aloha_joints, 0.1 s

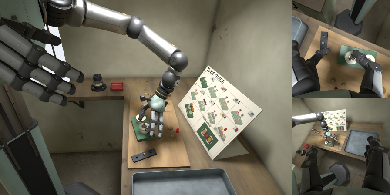R joints 95 58 -55 137 -64 11 -138, 439 -47 572, 35 71 -61, 82 -55 -17, 126, tips 0 -75 145, 23 74 147, 0 74 147, -23 74 147. L joints 50 62 -67 89 -83 13 74, 399 329 128, -29 -42 -86, -80 60 -2, 61, tips 0 40 144, 23 -102 129, 0 -39 146, -23 -102 129. Torso joints 923. Base. Camera 707 -227 695, -40 73 -56, 87 49 3
[0.880, 1.088, -1.178, 1.547, -1.449, 0.224, 1.288, 0.49, 0.000, 0.040, 0.144, 0.023, -0.102, 0.129, 0.000, -0.039, 0.146, -0.023, -0.102, 0.129, 1.666, 1.005, -0.952, 2.393, -1.124, 0.198, -2.410, 1.00, 0.000, -0.075, 0.145, 0.023, 0.074, 0.147, 0.000, 0.074, 0.147, -0.023, 0.074, 0.147, 0.923, 0.000, 0.000, 0.000]

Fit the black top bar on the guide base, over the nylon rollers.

[1.111, 1.023, -1.442, 1.566, -1.457, 0.223, 1.195, 0.49, 0.000, 0.040, 0.145, 0.023, -0.102, 0.129, 0.000, -0.039, 0.146, -0.023, -0.102, 0.129, 1.663, 1.008, -0.952, 2.394, -1.122, 0.198, -2.411, 1.00, 0.000, -0.075, 0.145, 0.023, 0.074, 0.147, 0.000, 0.074, 0.147, -0.023, 0.074, 0.147, 0.924, 0.000, 0.000, 0.000]
